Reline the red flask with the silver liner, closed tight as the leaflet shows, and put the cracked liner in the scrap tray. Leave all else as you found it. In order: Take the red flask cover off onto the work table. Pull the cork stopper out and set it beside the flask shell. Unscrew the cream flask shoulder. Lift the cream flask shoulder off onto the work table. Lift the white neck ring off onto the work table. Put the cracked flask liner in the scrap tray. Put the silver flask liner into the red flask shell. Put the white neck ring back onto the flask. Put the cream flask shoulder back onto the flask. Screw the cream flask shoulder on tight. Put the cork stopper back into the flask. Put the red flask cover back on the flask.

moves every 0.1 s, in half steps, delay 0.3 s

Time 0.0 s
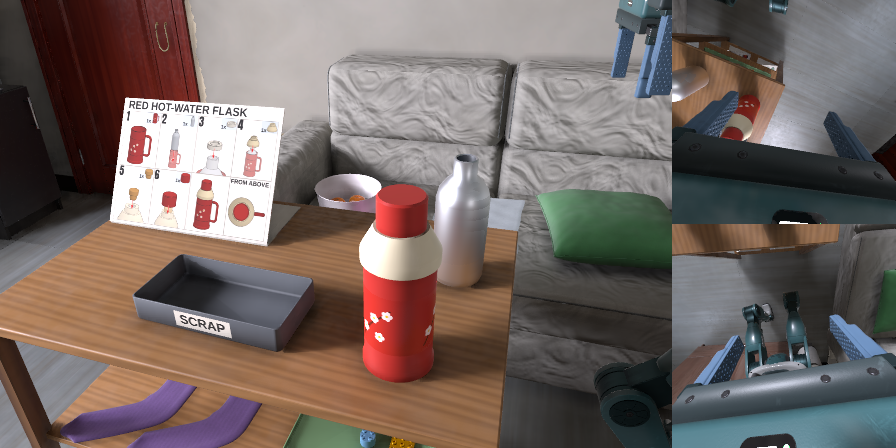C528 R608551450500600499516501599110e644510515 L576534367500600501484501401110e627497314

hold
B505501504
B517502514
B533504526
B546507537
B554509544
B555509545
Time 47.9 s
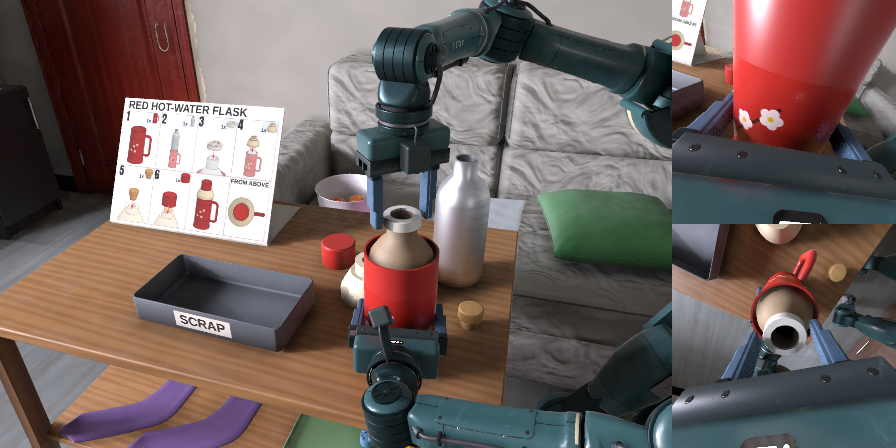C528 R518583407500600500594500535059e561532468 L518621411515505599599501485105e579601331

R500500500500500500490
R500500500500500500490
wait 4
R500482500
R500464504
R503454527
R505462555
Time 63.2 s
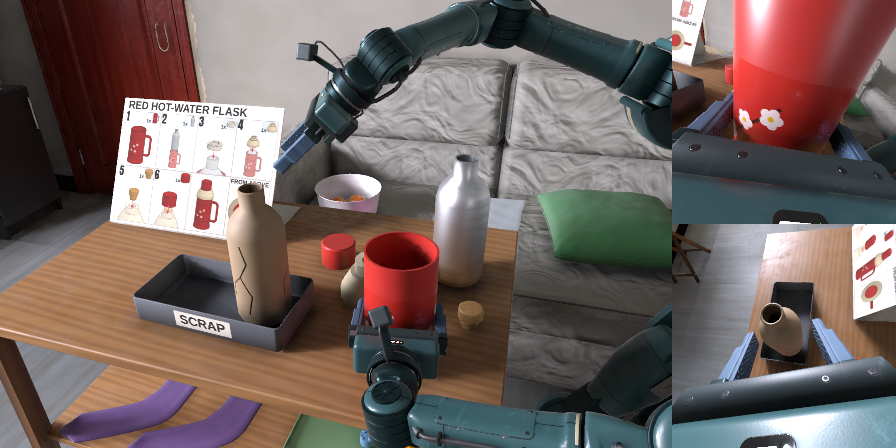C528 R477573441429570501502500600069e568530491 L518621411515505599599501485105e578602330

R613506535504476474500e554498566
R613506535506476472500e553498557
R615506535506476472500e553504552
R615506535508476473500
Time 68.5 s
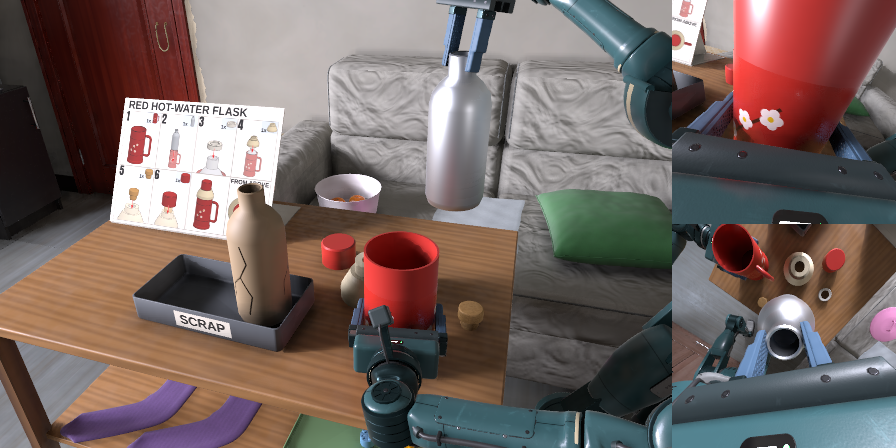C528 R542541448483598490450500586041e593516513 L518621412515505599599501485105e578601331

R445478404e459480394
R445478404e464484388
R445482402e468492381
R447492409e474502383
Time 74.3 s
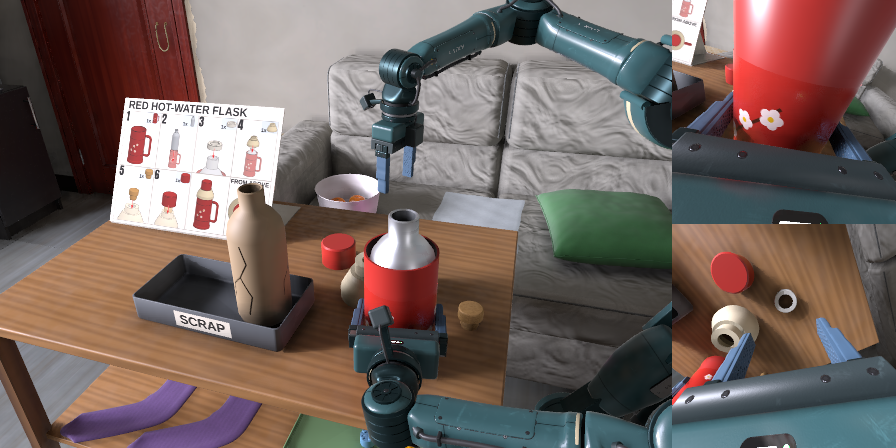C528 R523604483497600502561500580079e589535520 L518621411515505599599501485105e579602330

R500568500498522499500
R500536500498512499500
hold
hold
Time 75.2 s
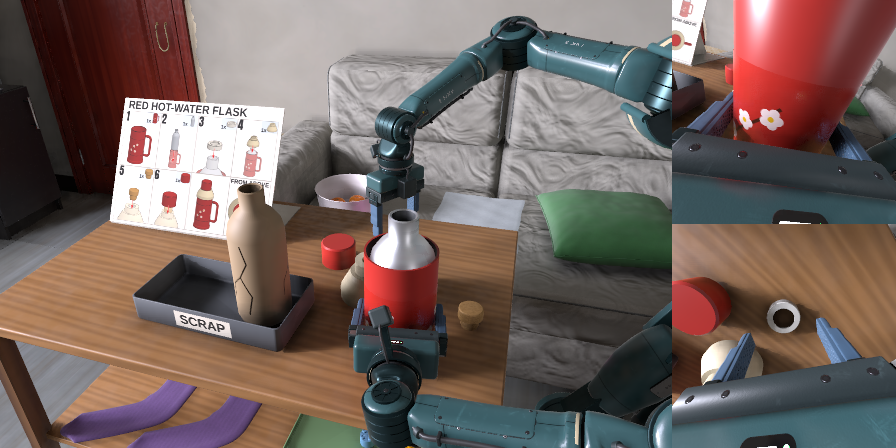C528 R523630484501600499582500557079e584547519 L518621411515505599599500485105e578601331

R499552502
R499546502
R500536500
R500520500
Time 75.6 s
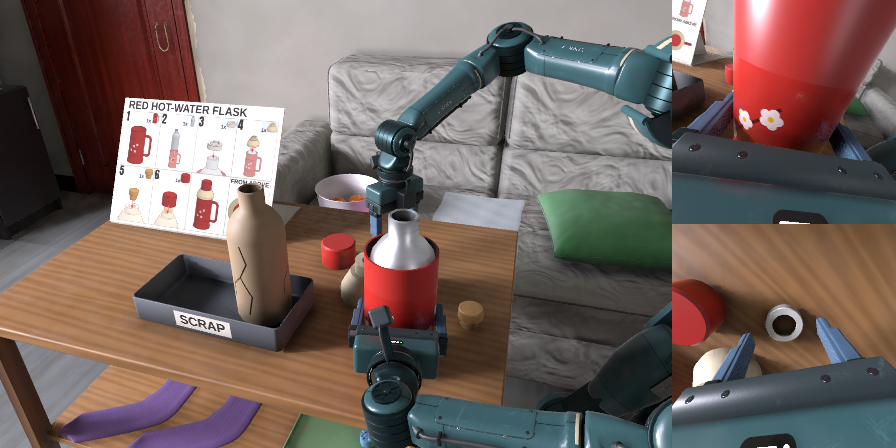C528 R523636484500600500582500557079e582549518 L518621411515505599599501485105e579601331

hold
hold
R501500498500500500460
R500500500500500500460
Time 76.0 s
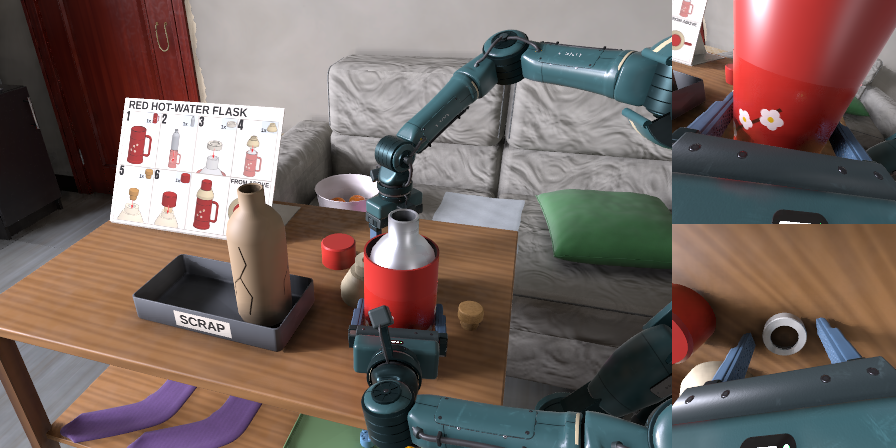C528 R523644484500600500582500557079e581553517 L518621411515505599599501485105e579601331

R500500500500500500460
R500500500500500500460
R500500500500500500460
R500500500500500500460
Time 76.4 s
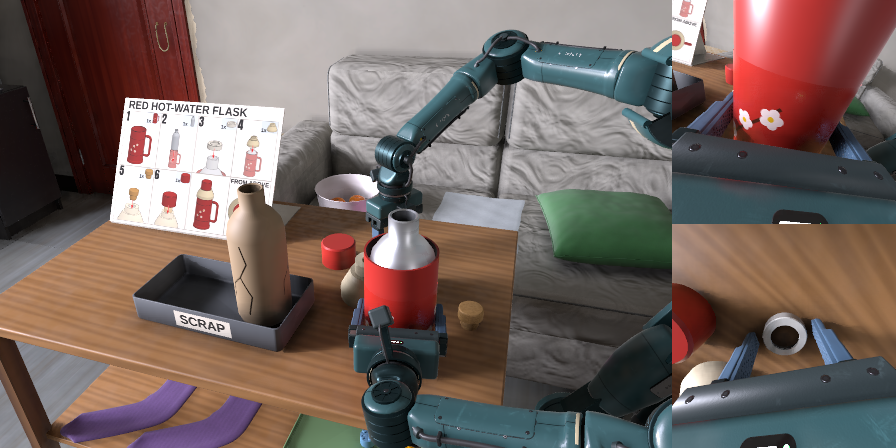C528 R523644484500600500582500557064e581553517 L518621411515505599599500485105e579601331

R500500500500500500490
R500500500500500500490
R500500500500500500490
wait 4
R500476500
R500448500e512472509
R499416497e515458510
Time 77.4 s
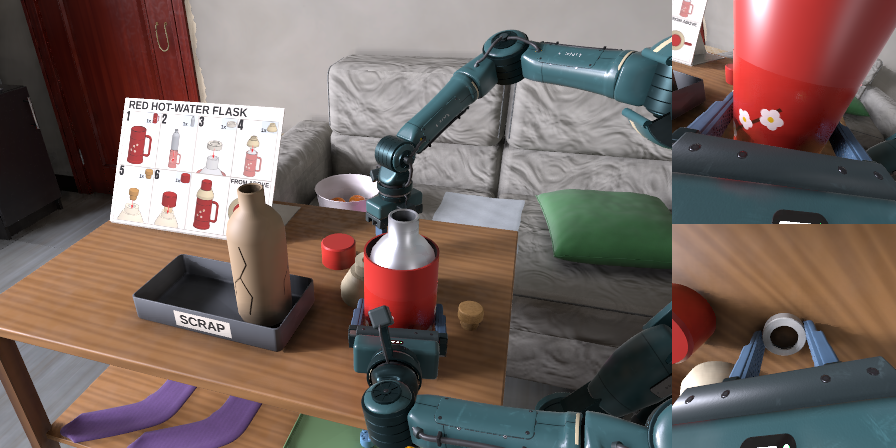C528 R523644484500600500582500557051e581553517 L518621411515505599599500485105e579601331

R501398496
R501388487
R499390474
R498396454
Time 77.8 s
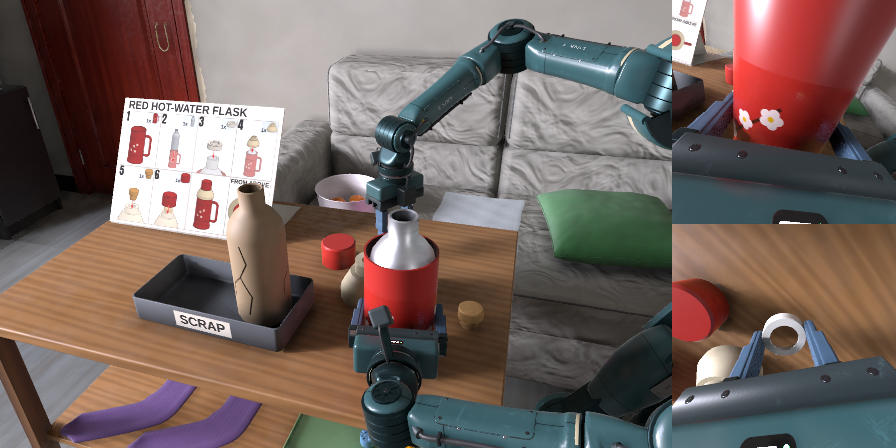C528 R523634484500600500582500557051e583548518 L518621411515505599599501485105e578602330

R498406439e488456476
R495418423e478456464
R493430412e469460452
R494442404e467468447
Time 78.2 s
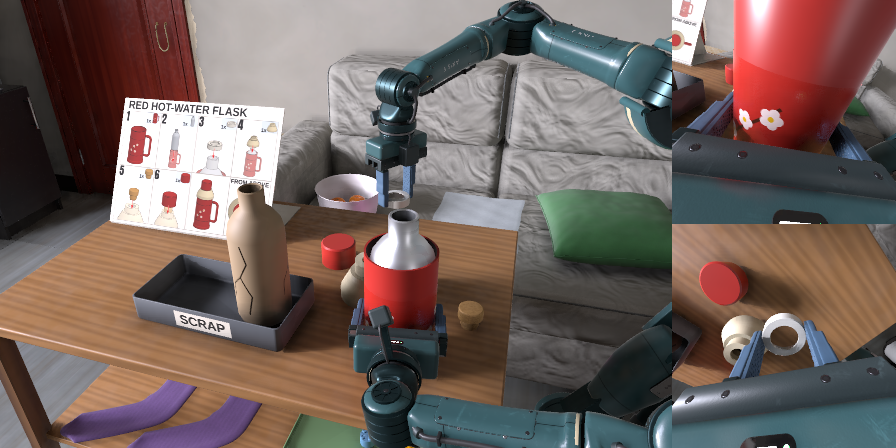C528 R523609477500600500582500557051e585539518 L518621411515505599599500485105e578602330

R494448399e465470440
R494452397e466470433
R495452395e469472430
R495454395e469474424
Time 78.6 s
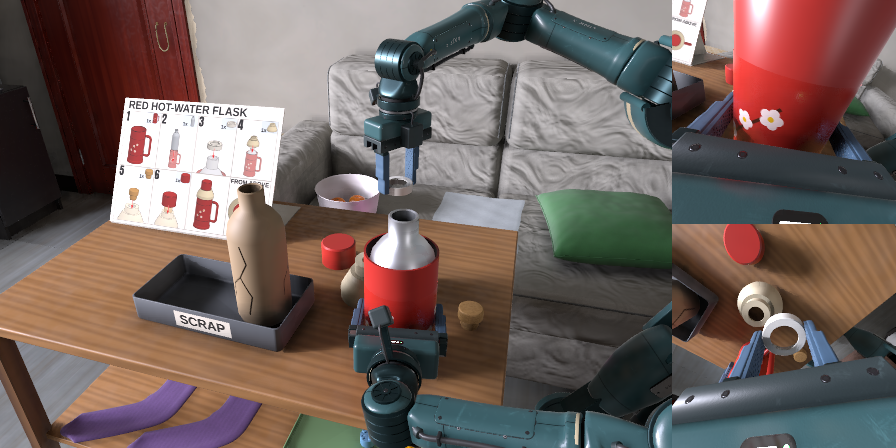C528 R521594458500600500582500557051e579531509 L518621411515505599599501485105e578601331

R495454395e473476419
R493454395
R493454395
R495456395
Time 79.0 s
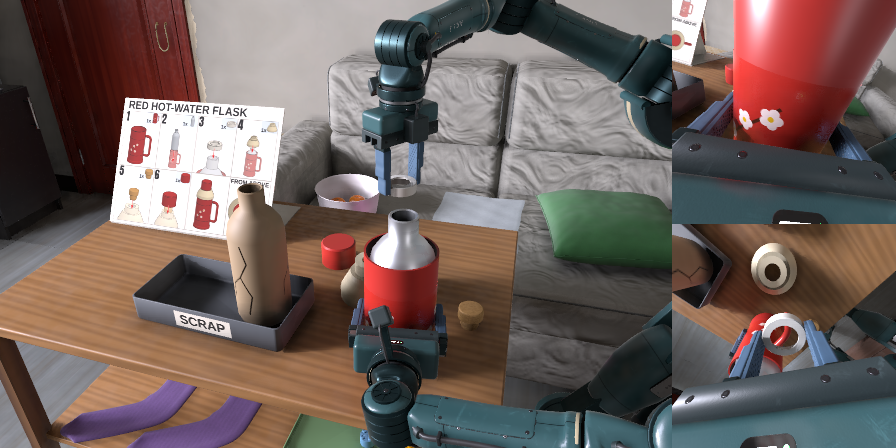C528 R520584436500600501582499557051e571525494 L518621411515505599599501485105e578601331

R495466402
R497498430
R497530463
R498530489
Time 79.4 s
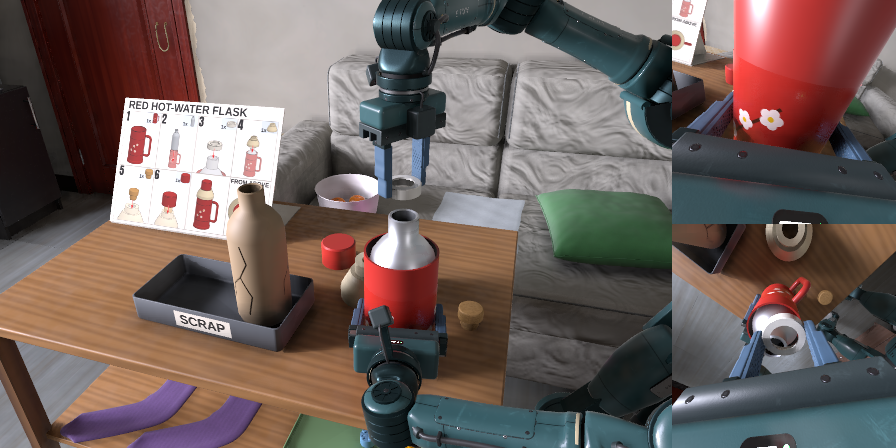C528 R519576416500600500582499557051e567521475 L518621411515505599599501485105e578601331

hold
hold
hold
R499504502
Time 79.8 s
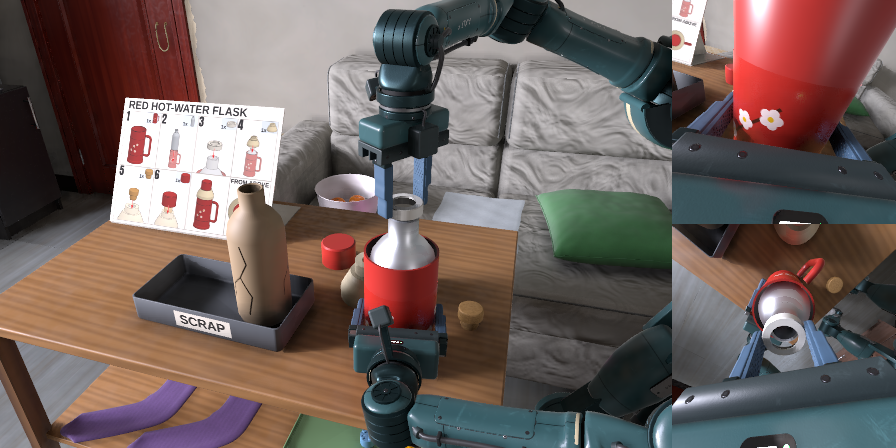C528 R518578406500600500582500557051e564523466 L518621411515505599599500485105e579601330

R499510502
R499514502
R499514502
R501518503
R502520501
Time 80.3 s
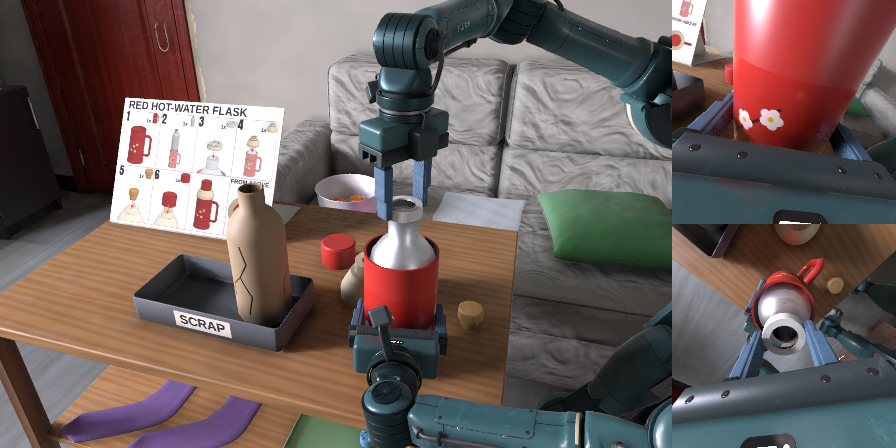C528 R518580406500600500582500557051e564524466 L518621411515505599599500485105e578601331

R500514500
hold
hold
R500502500500500500528
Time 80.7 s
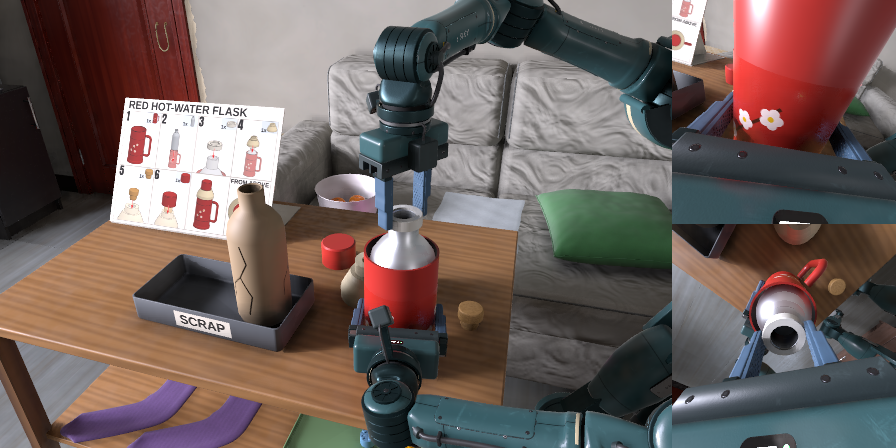C528 R518583407500600500582500557051e564525467 L518621411515505599599501485105e579601330

hold
hold
hold
hold
hold
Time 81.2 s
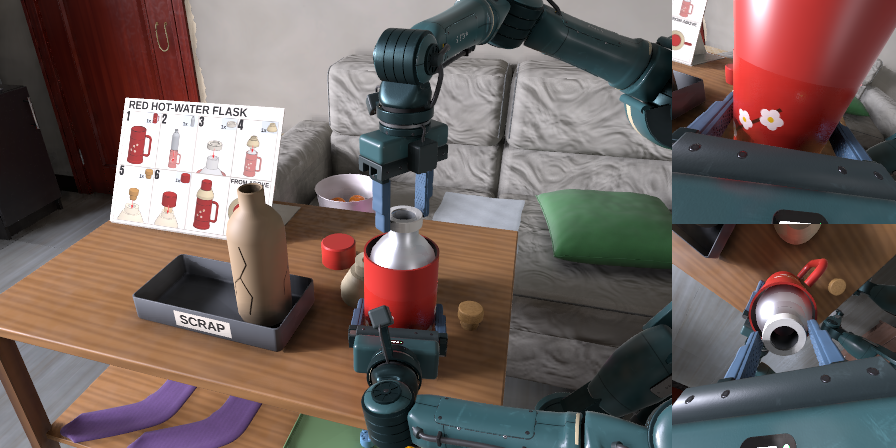C528 R518584407500600500582500557059e564526467 L518621411515505599599501485105e579601330

R500496500
R500476500e507486498
R499456504499498502509e511476500
R493454529499480502500e510480519
R487466561500460500500
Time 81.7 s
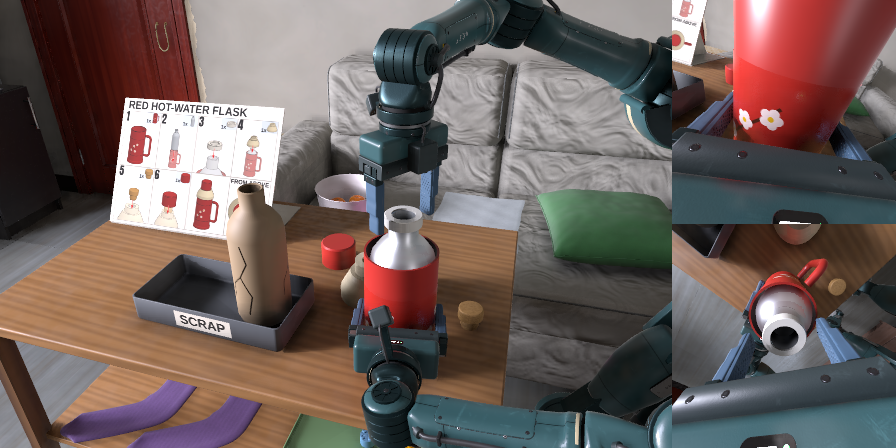C528 R518584407500600500582500557079e564526467 L518621411515505599599501485105e579601331

R482492587501444498500
R480516597501434498500
R479536601498432499500
R477542598500434500500
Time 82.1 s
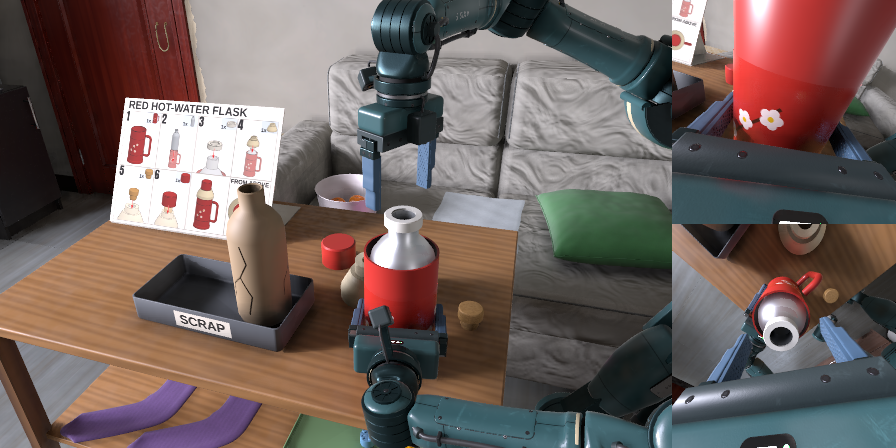C528 R517575413499600500573501568088e566522471 L518621411515505599599501485105e579601331

R480556591500440500500
R483568579500446500500e507534550
R486584565500456500500
R490594548500466500500
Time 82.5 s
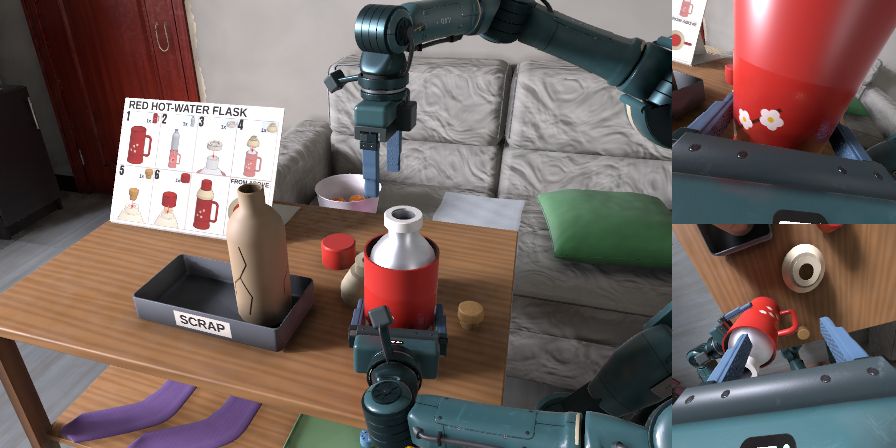C528 R513581434500600499534501594088e567528487 L518621411515505599599501485105e579601330

R493604529502480501500
R496602516502490501500
R499586504
R500562500
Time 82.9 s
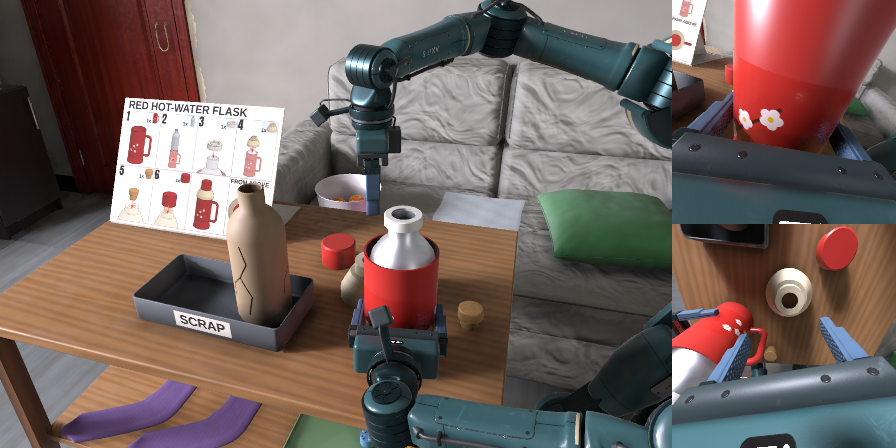C528 R510595447500600499504501600088e568537496 L518621411515505599599500485105e579601330

R500532500
R500510500
hold
R500500500
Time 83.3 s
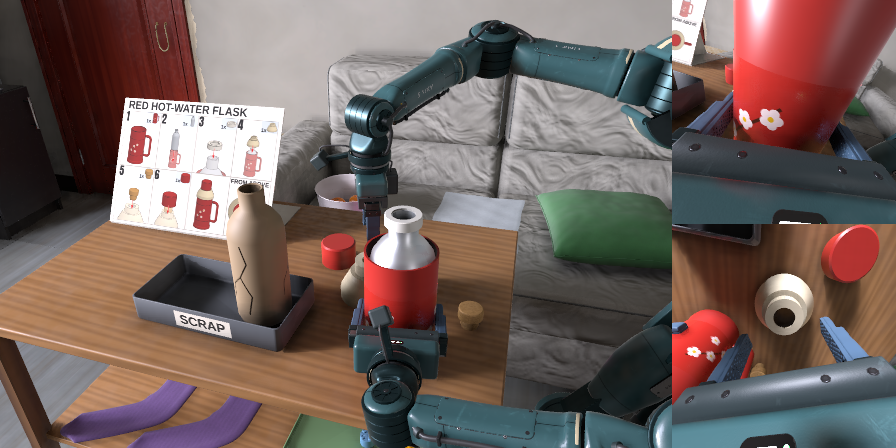C528 R509614450500600500496500600088e567545496 L518621411515505599599501485105e579601330

R500504500
R500516500
R499532502
R499548502
R498552499e495518492
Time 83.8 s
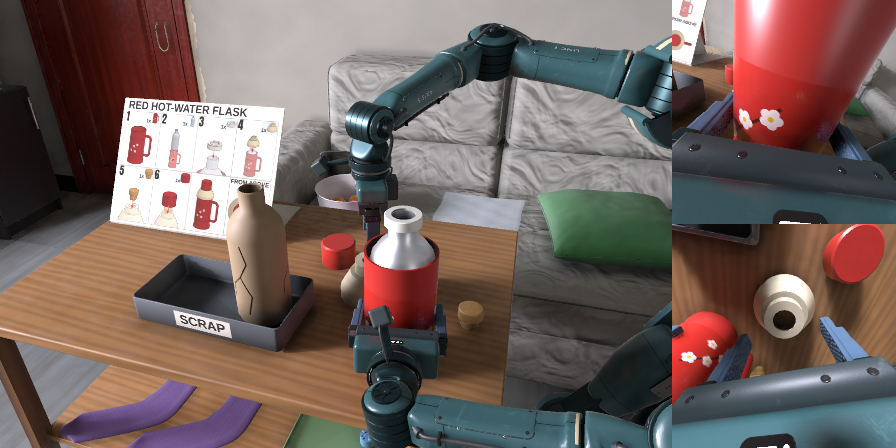C528 R509617450500600500497500600088e567546496 L518621411515505599599501485105e578601331

R500548500
R500534500
R500520500
hold
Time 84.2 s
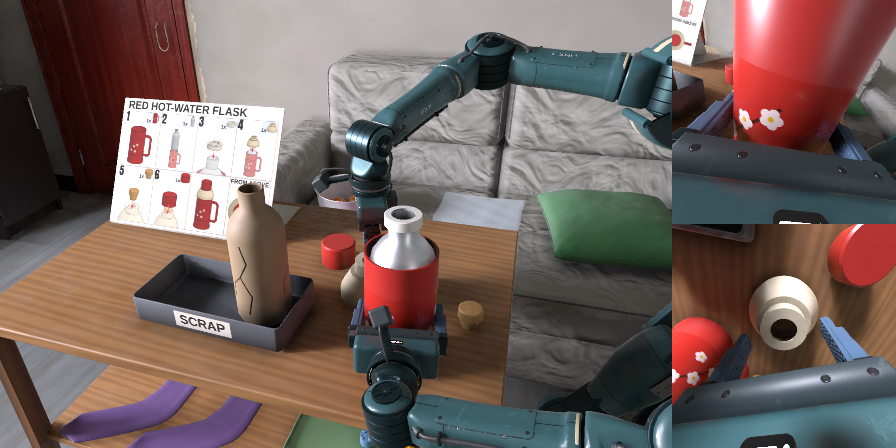C528 R509625450500600500497500600088e566550495 L518621411515505599599500485105e579602330

hold
R500498500500500500460
R500500500500500500460
R500500500500500500460
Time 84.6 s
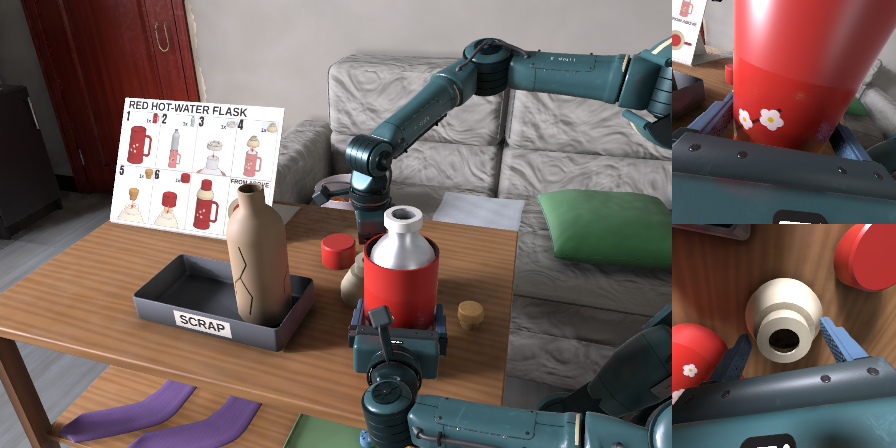C528 R509631450500600500497500600088e565552495 L518621411515505599599501485105e578602330

R500500500500500500460
R500500500500500500460
R500500500500500500490
R500500500500500500490
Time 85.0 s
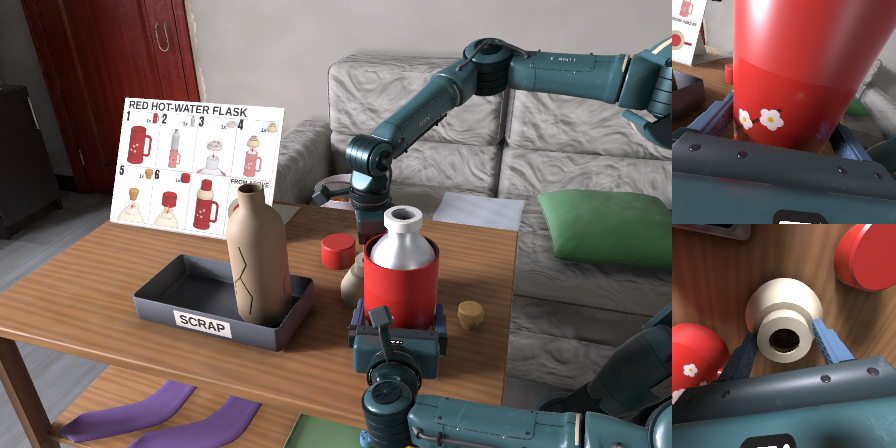C528 R509631450500600500497500600065e565552495 L518621411515505599599501485105e578602330

R500500500500500500490
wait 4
R500478500
R500452500
R500422500
R500406500
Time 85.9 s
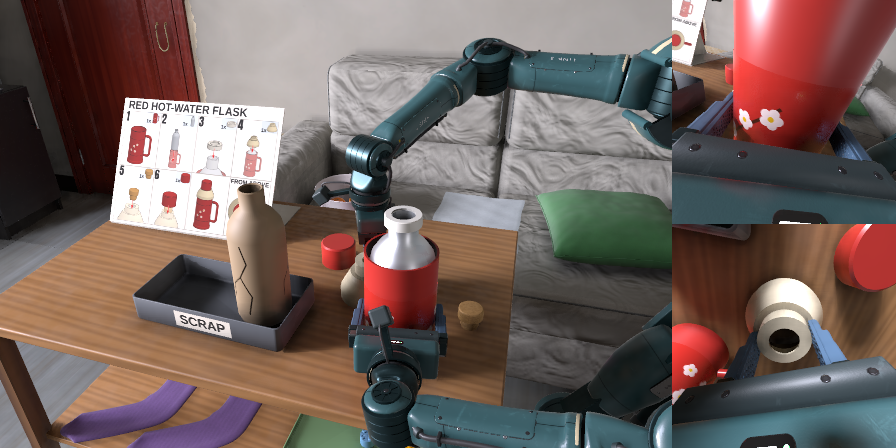C528 R509631450500600500497500600060e565552495 L518621411515505599599500485105e578602330

R500394500
R502394501
R502394501e511452500
R500394500e509450493
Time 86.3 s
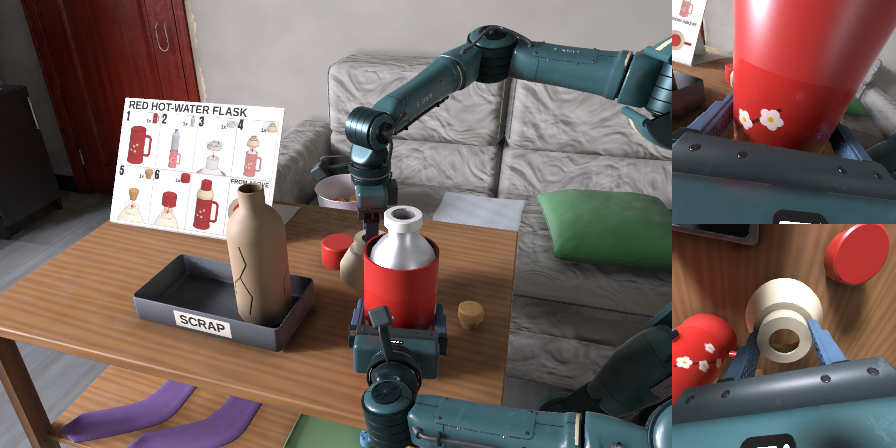C528 R509617450500600500497500600060e567545496 L518621411515505599599500485105e578602330

R501392498e509450488
R501394496e508456486
R502396488500498500500e506458479
R505400476500496500500e503458469
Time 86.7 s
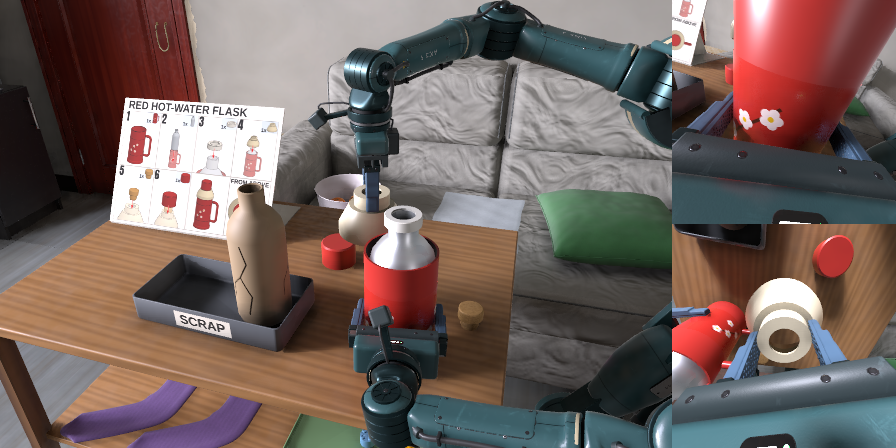C528 R509594450500600500497500600060e569535497 L518621411515505599599501485105e578601331

R509410454500494500500
R512422434500492500500
R517446417500490500500
R519466405500488500500
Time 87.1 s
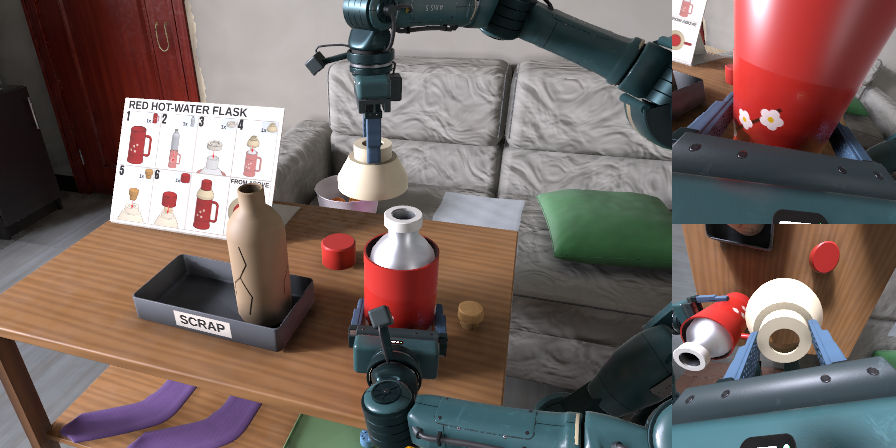C528 R510572447500600500495500600060e570526492 L518621411515505599599501485105e578602330

R521484401500488500500
R522494397500488500500
R521508399500488500500e492496431
R519522406500488500500e494502438
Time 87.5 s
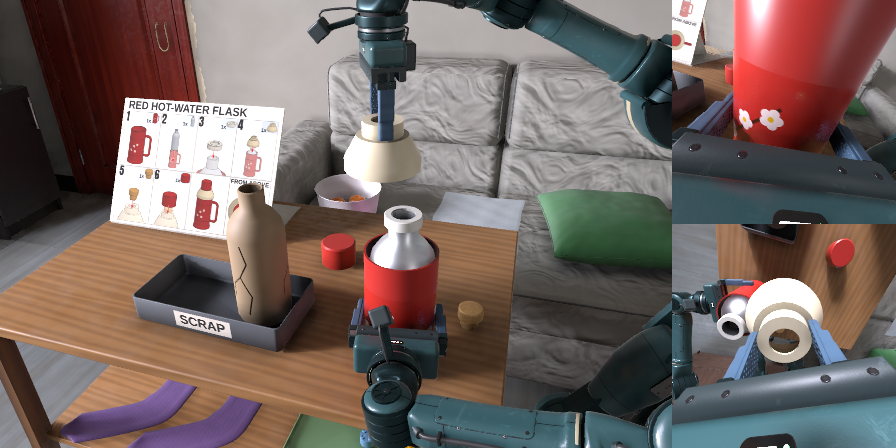C528 R513560431500600500489500599060e568521480 L518621411515505599599501485105e578602330

R513554439e489518468
R504582472498496499500e485532501
R500582496
R499562502
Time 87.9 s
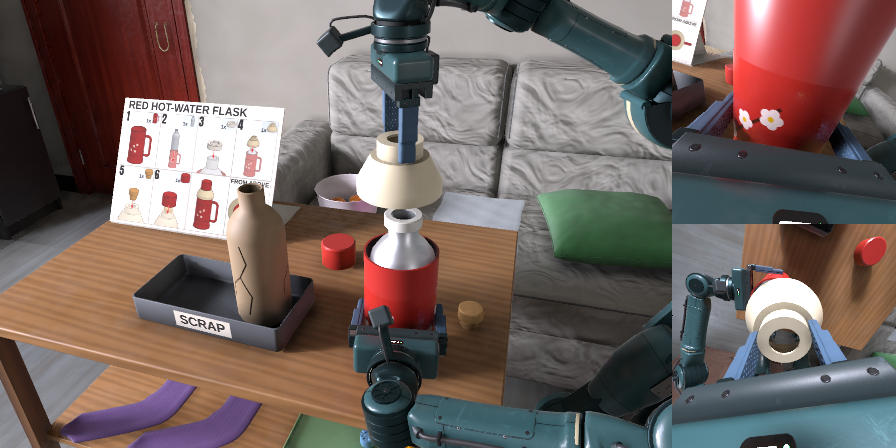C528 R517560412500600500481500598060e566520465 L518621411515505599599501485105e578601331

R502532501
R500512500
hold
hold
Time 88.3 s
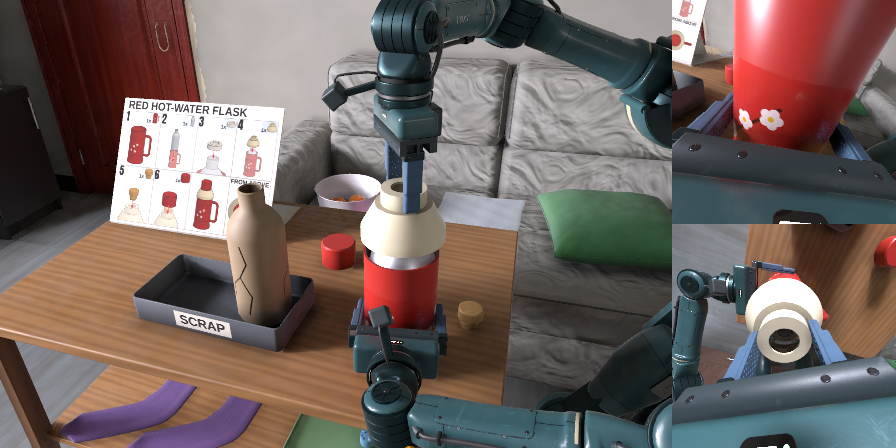C528 R518575406501600500478500598060e563526466 L518621411515505599599500485105e579601331

R499500502
R499502502
R499506502
R500508500
R500510500
R502510501
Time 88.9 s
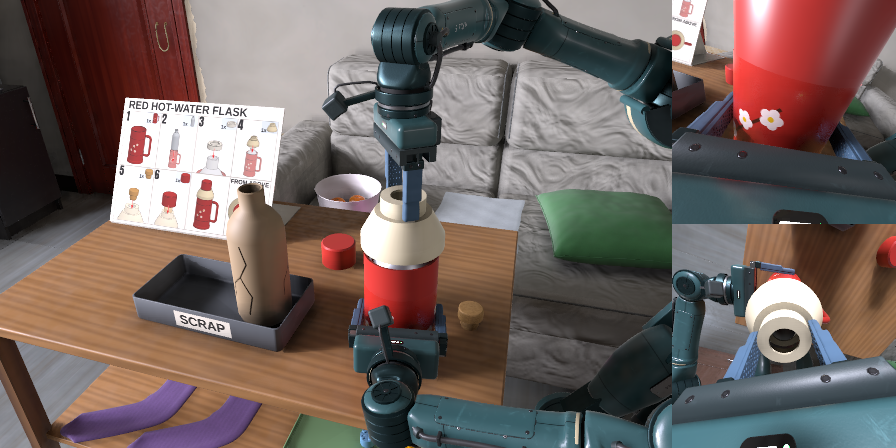C528 R518578406501600500478500598060e563527467 L518621411515505599599500485105e579601331

hold
hold
hold
R498500499500486500500
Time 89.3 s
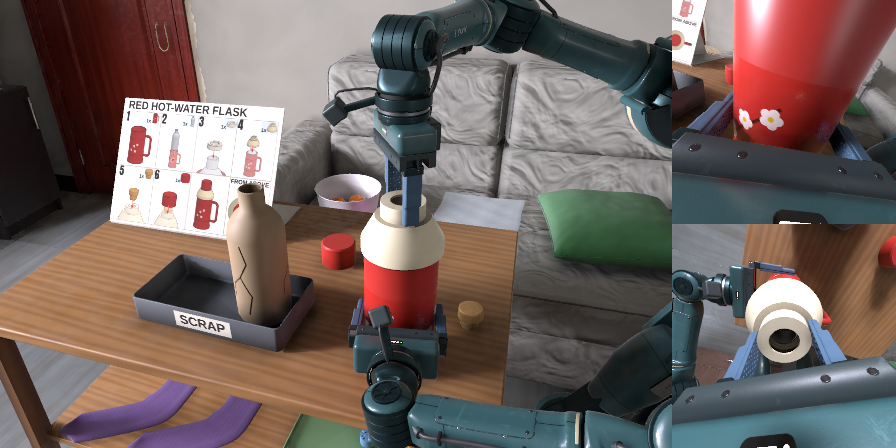C528 R518580406501600500478500598060e563528467 L518621411515505599599501485105e579601331

R498502499500472500500
R498504499500464500500
R500506500500462500500
R499508502500464500500
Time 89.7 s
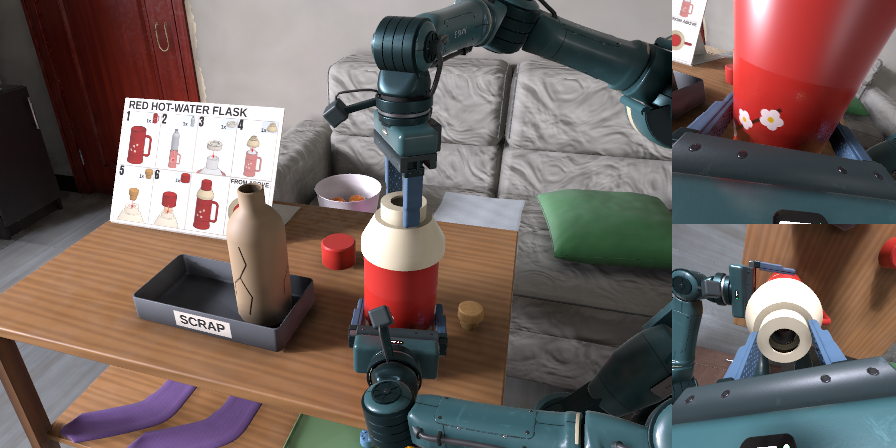C528 R518580406501600500475500597060e563528467 L518621411515505599599500485105e579601331

R500510500500468500500
R500506500500480500500
R500502500500492500500
R500502500
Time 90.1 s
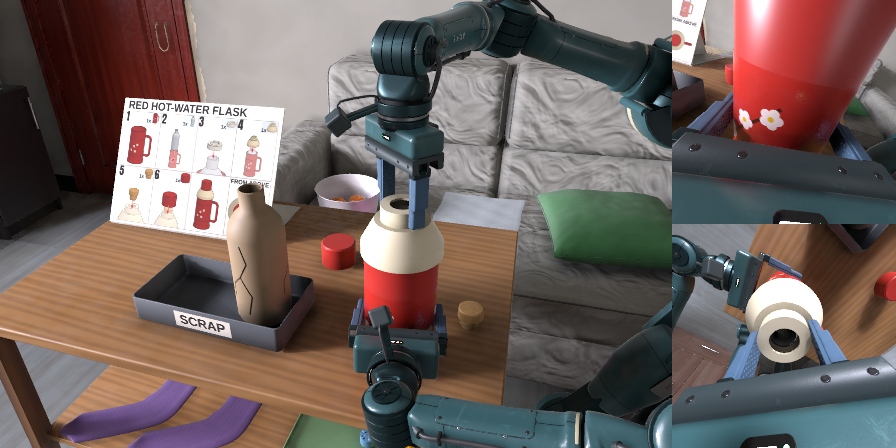C528 R518582406501600500450500587060e562530467 L518621411515505599599501485105e579601331

hold
R500502500500504500500
R500502500500540500500
R500504500500584500500e505486498
R500504500500606500500
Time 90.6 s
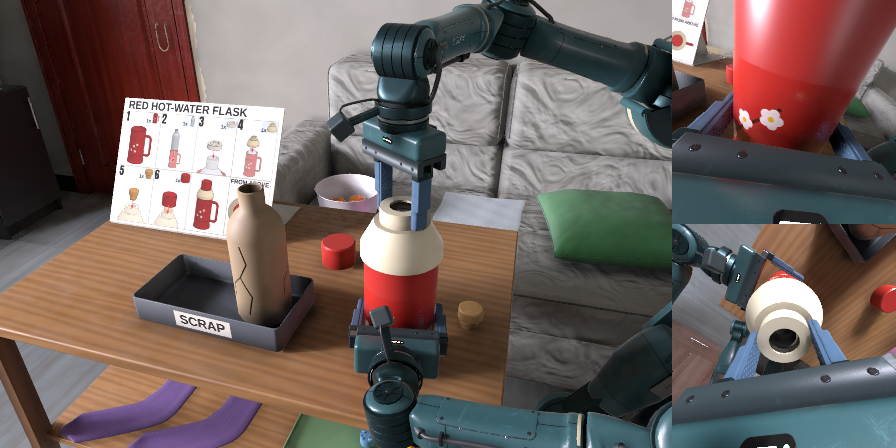C528 R518582406500600500443500582060e562530467 L518621412514505599599500486105e579602330

R500504500500610500500
R501504498500610500500
R501502498500608500500
R499502497500606500500e507482494
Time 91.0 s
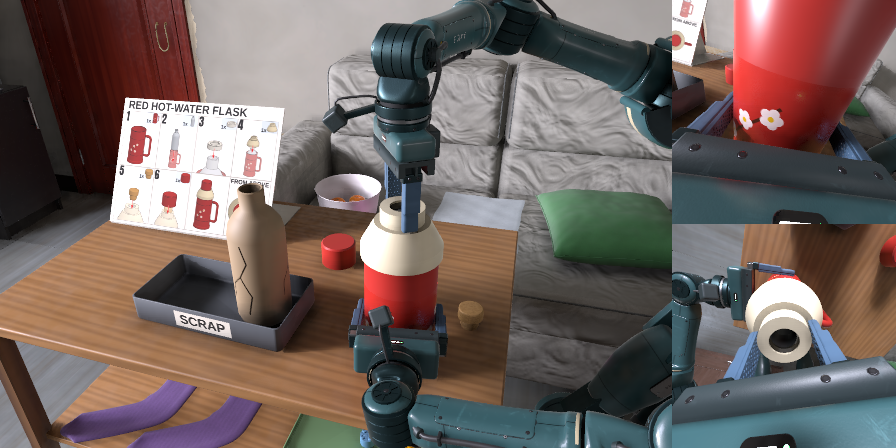C528 R518582407500600500488500599060e563528467 L518621412515505599599501485105e579602331

R499502497502604501500
R499502497502606501500
R499502497501606503500
R500502500499604502500
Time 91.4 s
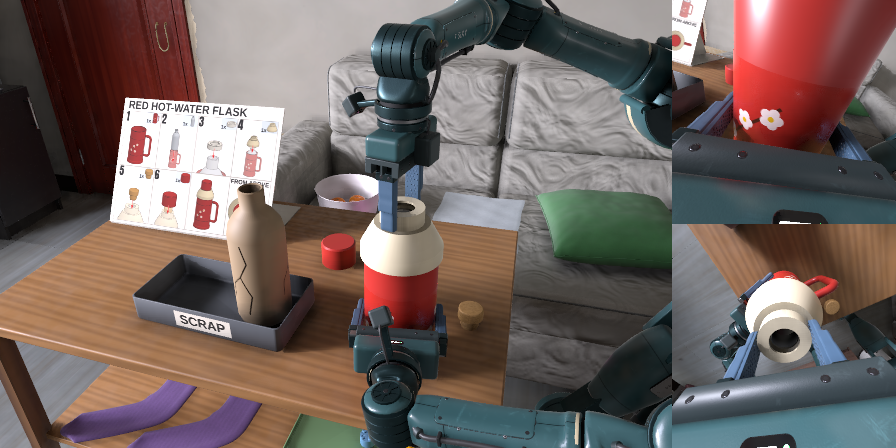C528 R518582407500600500554500584060e564525467 L518621411515505599599500485105e578601331

R498502499499604502500e510480491
R498502499500606500500
R499502497502606501500
R499502497502604501500
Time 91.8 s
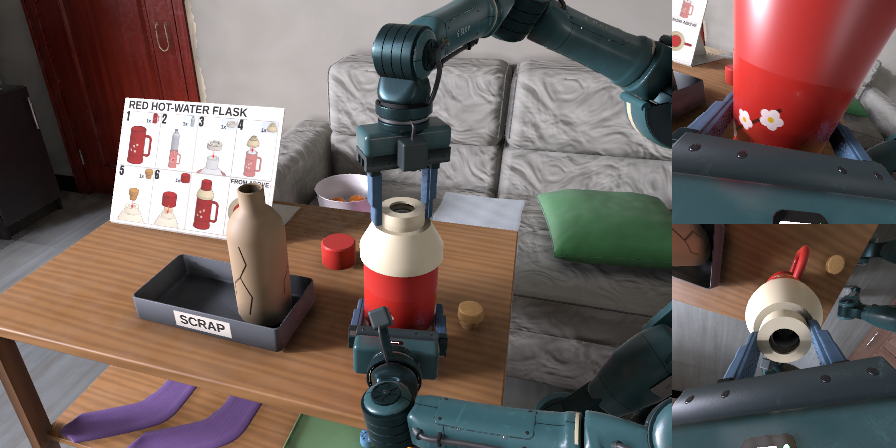C528 R518582407500600500599500514060e565522466 L518621411515504599599500485105e578601331

R499502497502604501500
R498502499500606500500e510480485
R498502499500606500500
R500502500502604501500
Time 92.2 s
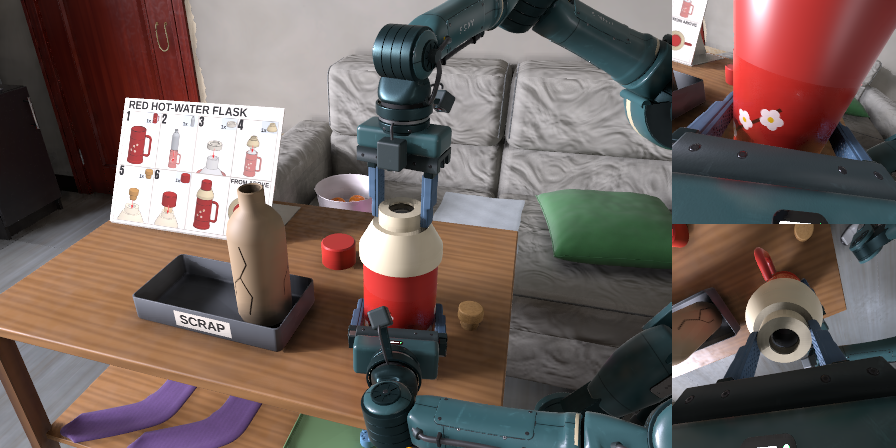C528 R518582407500600500582500442060e567519464 L518621411515504599599500485105e578602331

R498500499502604501500e503494493
R498500499500606500500
R497500501500602500500e497504501
R500500500500578500500
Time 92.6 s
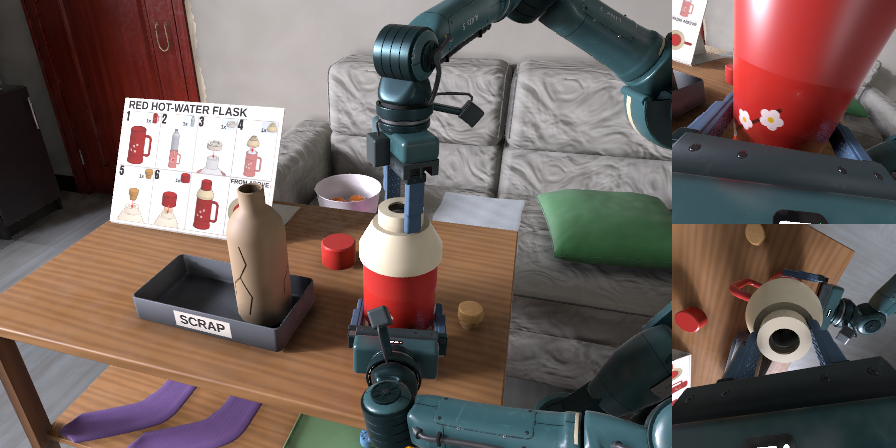C528 R518582407500600500528500404060e569515461 L518621411515505599599500485105e578602331

R498500499501550498517
R498500499501524498500
hold
hold
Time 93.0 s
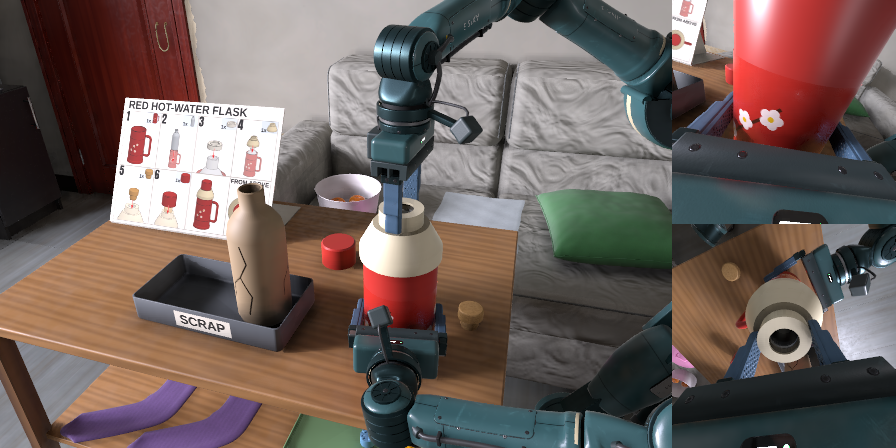C528 R518583406500600500457500410060e569515461 L518621411515505599599500485105e578601331

R500500500500492500500
R500500500500456500500
R500500500500416500500
R499500502500396500500
